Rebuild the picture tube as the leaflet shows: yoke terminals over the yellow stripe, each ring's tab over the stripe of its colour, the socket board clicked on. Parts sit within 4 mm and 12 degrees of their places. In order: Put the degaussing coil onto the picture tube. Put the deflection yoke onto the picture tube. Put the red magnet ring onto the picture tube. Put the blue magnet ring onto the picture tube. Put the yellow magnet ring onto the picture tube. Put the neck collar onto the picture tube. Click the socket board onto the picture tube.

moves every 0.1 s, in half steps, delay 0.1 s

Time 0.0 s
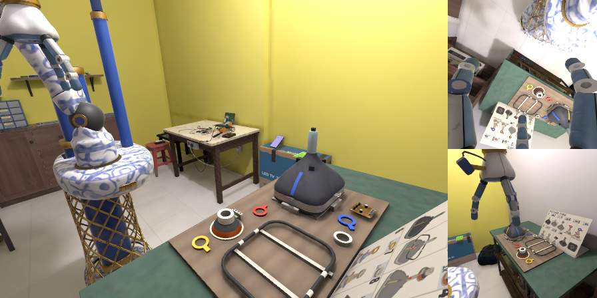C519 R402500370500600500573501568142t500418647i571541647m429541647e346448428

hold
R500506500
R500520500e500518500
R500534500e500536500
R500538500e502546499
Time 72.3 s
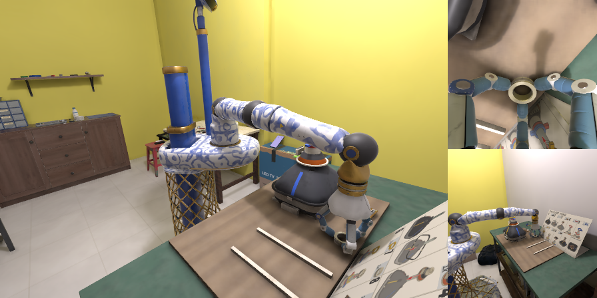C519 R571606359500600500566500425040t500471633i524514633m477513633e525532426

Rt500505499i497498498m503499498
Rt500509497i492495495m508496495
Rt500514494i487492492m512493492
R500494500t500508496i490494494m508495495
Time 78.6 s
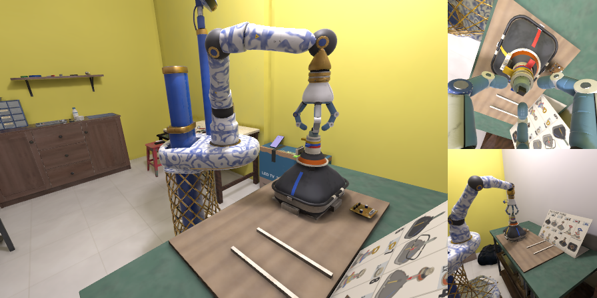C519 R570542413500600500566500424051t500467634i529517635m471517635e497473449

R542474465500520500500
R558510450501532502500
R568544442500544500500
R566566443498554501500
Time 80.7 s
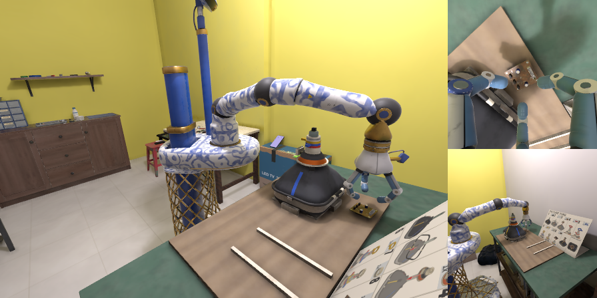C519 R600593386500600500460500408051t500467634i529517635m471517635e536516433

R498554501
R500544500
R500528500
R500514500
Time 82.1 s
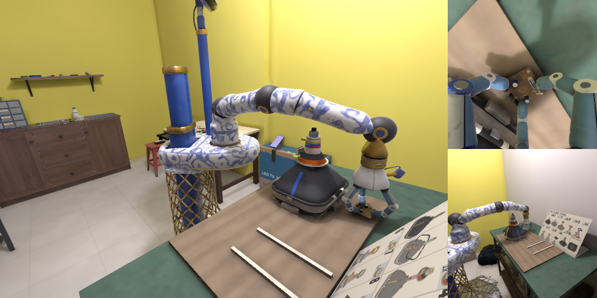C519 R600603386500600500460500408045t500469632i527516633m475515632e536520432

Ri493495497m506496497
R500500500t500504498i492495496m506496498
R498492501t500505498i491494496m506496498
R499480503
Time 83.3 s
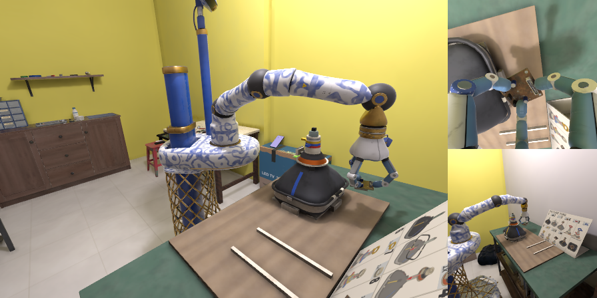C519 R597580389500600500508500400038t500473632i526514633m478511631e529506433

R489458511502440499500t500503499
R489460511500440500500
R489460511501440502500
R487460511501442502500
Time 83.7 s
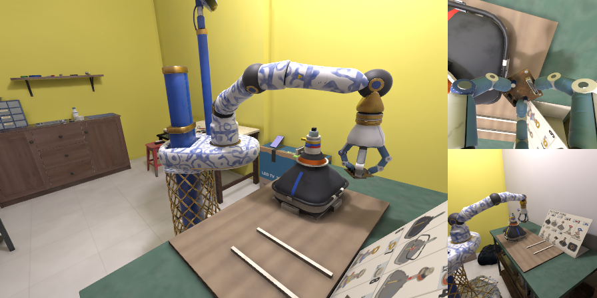C519 R595572391500600499545499411038t500473632i526514633m478511631e526503433

R487460511502442499500
R485460512502440499500
R485460512501440502500
R486462514501440502500
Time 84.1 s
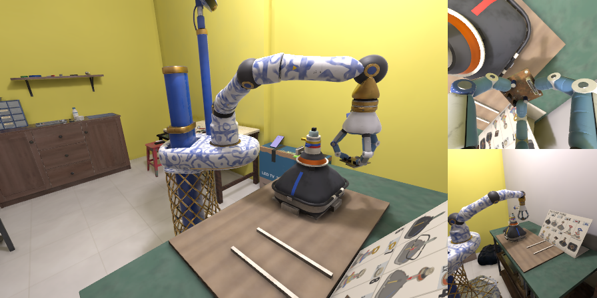C519 R592563394500600499582499442038t500473632i526514633m478511631e521498434

R486460514503440501500
R486460514503440501500
R483462513500440500500
R482464515500440500500
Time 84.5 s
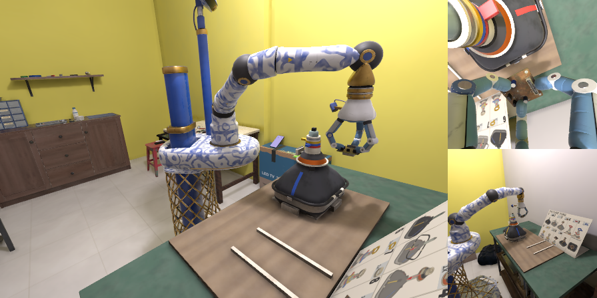C519 R589555396500600499598500483038t500473632i526514633m478511631e517495434

R482464515503440501500m507499497
R485464516503440501500
R483464517502440499500
R479464519500440500500
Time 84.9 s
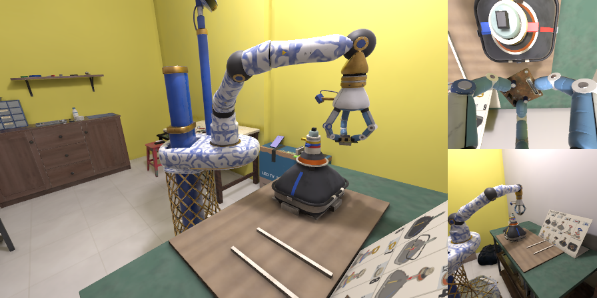C519 R585547400501600500597500526038t500473632i526514633m478511631e512492435

R479464517501440502500
R481466518501440502500
R477468519503440501500
R476468522502440499500
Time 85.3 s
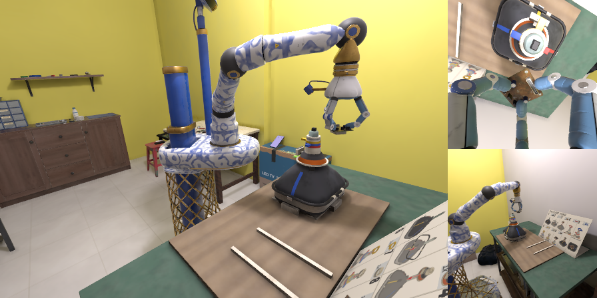C519 R582541403500600499580500560038t500473632i526514633m478511631e508490435

R473468523502440499500
R470468527500442500500m508499497
R463468533501450502500
R459472537503460501500
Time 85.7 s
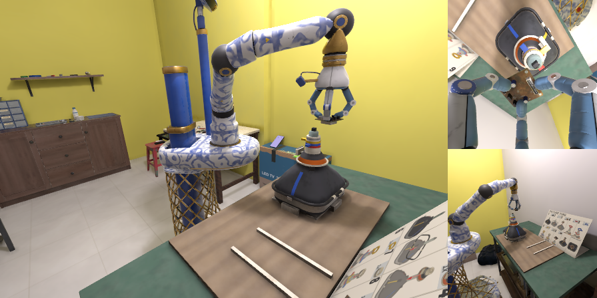C519 R574533409500600499544501590038t500473632i526514633m478511631e499486437

R463482533502474499500
R473490525502488499500
R486496514m508499496
Rt500502500i492497496m507499497
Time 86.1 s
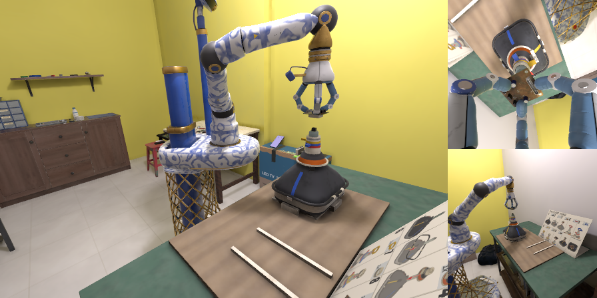C519 R568531415501600500532500595038t500473632i526514633m478511631e492484438

Rt500501500i493497497m505500498
hold
R500502500
R500512500
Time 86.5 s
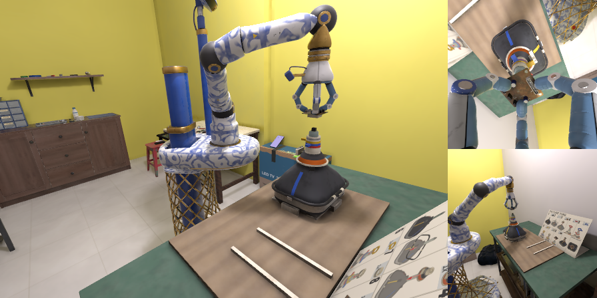C519 R568531415500600500533500594038t500473632i526514633m478511631e492484438

R502524499498502501500
R502532499
R502536499
R500530500
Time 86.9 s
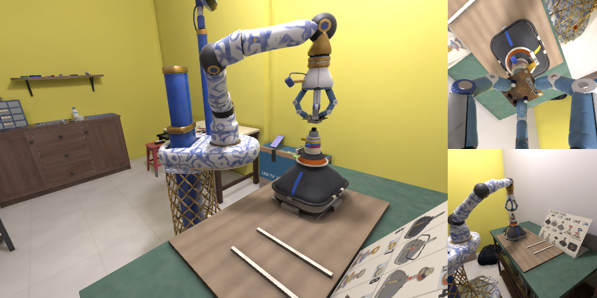C519 R569536414500600499534501594038t500473632i526514633m478511631e492485438

R500520500
R500514500
R500512500
R500508500i492497496m506500497
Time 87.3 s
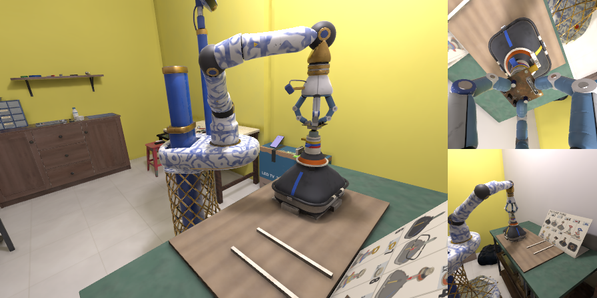C519 R569541415500600499534501594038t500473632i526514633m478511631e491487436

Rt500501500m505500498
hold
hold
R500506500i492498497
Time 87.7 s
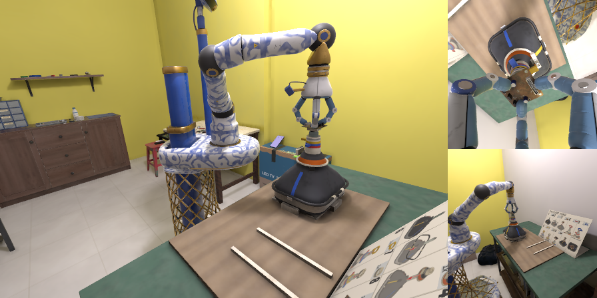C519 R569541414500600499534501594038t500473632i526514633m478511631e491487436

R500512500
R500516500
R500520500i492497496m506499497
Rt500502500i491497496m507499497
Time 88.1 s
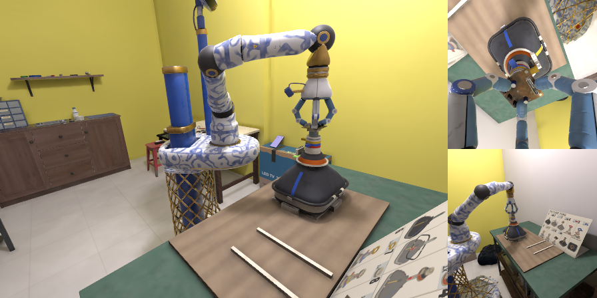C519 R568543415500600499534501594039t500473631i526514632m478512630e490487436

Rt500503499i491496496m506498498
hold
hold
R502508499m506498499
R502502499
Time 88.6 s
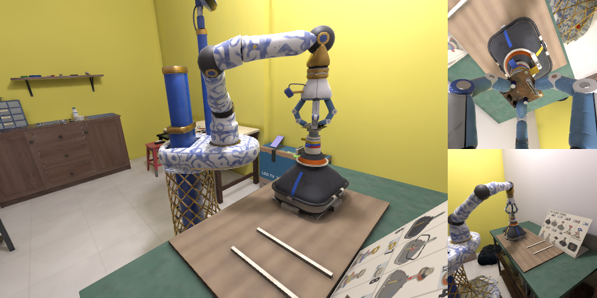C519 R569543415500600499533501594039t500472630i526514631m478511630e490487436

R502498499
R500496500
R500496500
hold
Rt500503499
hold
Ri493497497m504498498
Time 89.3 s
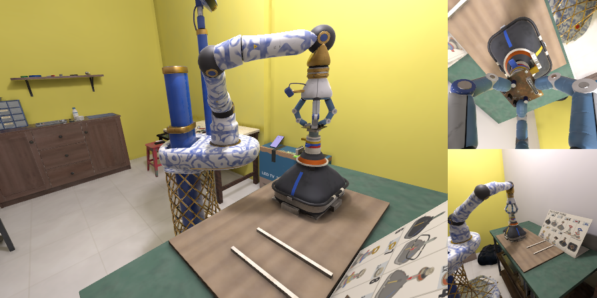C519 R569542415500600499533501594038t500473632i526514633m479511631e490487436

R500496500t500501499i498499499m502499499
Rt500499500i501500500m499500500
R500494500t500498500i501501500m499501500
R500494500t500497500i502501501m498501500
R500494500t500497500i503502502m497501500
R500492500t500495502i504502504m494503502
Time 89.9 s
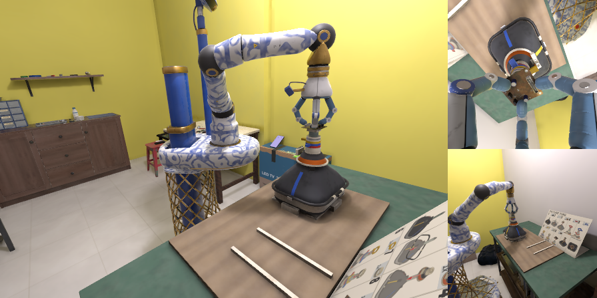C519 R569541415500600499533501594042t500471632i528515633m477512631e491487436

R500488500t500496503i502501502m494504503
R500482500i500501500
R500466500
R497448503m499501501
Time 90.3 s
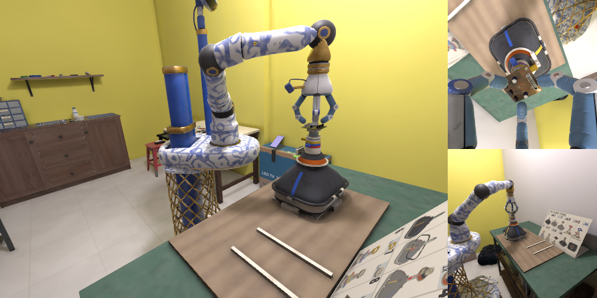C519 R569538414500600499534501594051t500466634i530517635m471516634e491485437

R491432514
R480426527
R468432540
R462440551
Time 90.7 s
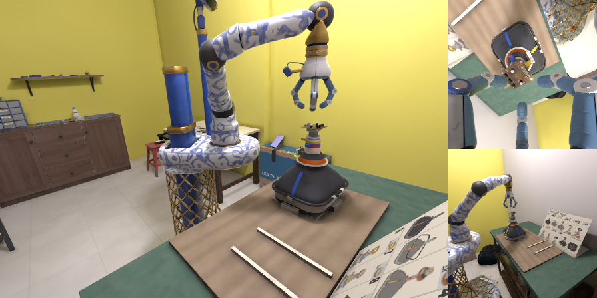C519 R566524418500600499534501594051t500466635i529517635m471516635e489479443

R458454557503500501500
R456466558
R463480544e462490519
R475488531
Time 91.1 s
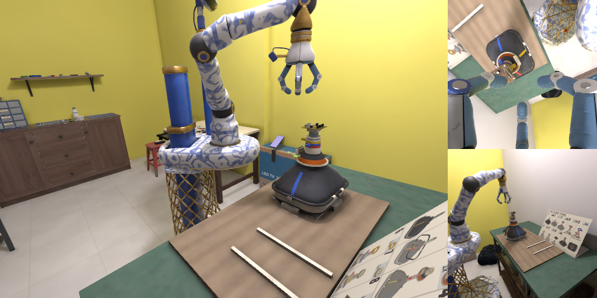C519 R557515429500600499534501594051t500466635i529517635m471516635e480474449

hold
R498500505
hold
hold
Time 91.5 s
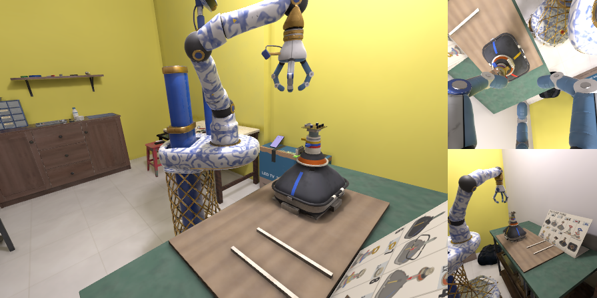C519 R555515432500600500534500594051t500466635i529517635m471516635e479474450

hold
hold
hold
hold
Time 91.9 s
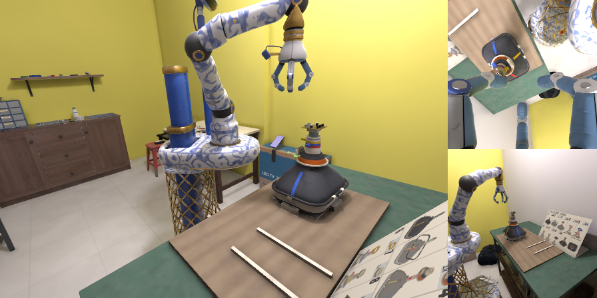C519 R555515432500600500534500594051t500466635i529517635m471516635e479474450

hold
hold
hold
hold
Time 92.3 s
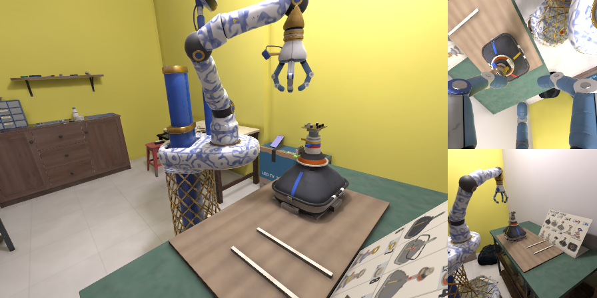C519 R555515432500600500534500594051t500466635i529517635m471516635e479474450

done
